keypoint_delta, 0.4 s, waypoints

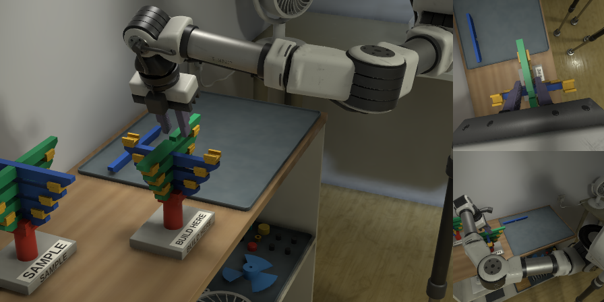R -89 595 1243, 15 93 34, 92 -1 -39, 28. Base. Camera 814, 0 46 89, 100 -1 0

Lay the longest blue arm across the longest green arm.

R500489500 B500500500
